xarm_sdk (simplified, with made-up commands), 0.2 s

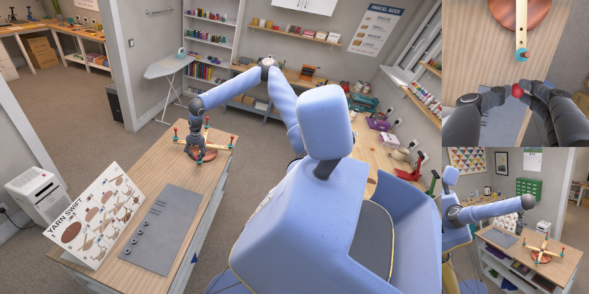R 682 -215 216, -4 -2 -100, -86 -51 4, 11, tips 0 -17 174, 15 15 176, -15 18 177. Base. Camera 89 475 1093, 40 -65 -65, -78 -61 13
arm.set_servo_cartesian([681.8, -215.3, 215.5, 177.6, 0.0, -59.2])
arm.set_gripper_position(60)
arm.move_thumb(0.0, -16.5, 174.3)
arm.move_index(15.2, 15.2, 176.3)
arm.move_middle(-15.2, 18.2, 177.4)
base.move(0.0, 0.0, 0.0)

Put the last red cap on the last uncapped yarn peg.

arm.set_servo_cartesian([687.1, -244.9, 230.3, 177.1, -0.2, -56.0])
arm.set_gripper_position(0)
arm.move_thumb(0.0, 9.4, 161.1)
arm.move_index(15.2, -4.7, 168.0)
arm.move_middle(-15.2, -5.7, 167.4)
